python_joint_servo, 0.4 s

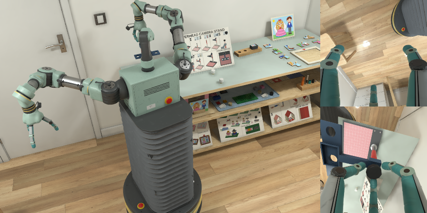R joints 124 25 -113 67 -98 117 -155, 570 -196 345, 0 0 -100, 89 -45 0, 45, tips 0 -30 147, 27 15 146, -26 15 147. L joints 102 42 65 113 30 127 66, 49 608 252, 0 0 -100, 0 -100 0, 142, tips 0 82 147, 71 -41 147, -71 -41 147. Torso joints 255. Base. Camera -1270 529 1216, 74 -33 -59, -45 -89 -7
right.servo_j([2.165, 0.431, -1.980, 1.170, -1.717, 2.045, -2.707])
right.gripper.move(0.045)
right.move_thumb(0.000, -0.030, 0.147)
right.move_index(0.027, 0.015, 0.146)
right.move_middle(-0.026, 0.015, 0.147)
left.servo_j([1.780, 0.731, 1.136, 1.973, 0.517, 2.224, 1.156])
left.gripper.move(0.142)
left.move_thumb(0.000, 0.082, 0.147)
left.move_index(0.071, -0.041, 0.147)
left.move_middle(-0.071, -0.041, 0.147)
torso.move(0.255)
base.move(0.000, 0.000, 0.000)

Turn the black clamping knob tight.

right.servo_j([2.163, 0.432, -1.980, 1.172, -1.719, 2.045, -2.688])
right.gripper.move(0.035)
right.move_thumb(0.000, -0.024, 0.147)
right.move_index(0.023, 0.013, 0.147)
right.move_middle(-0.021, 0.012, 0.147)
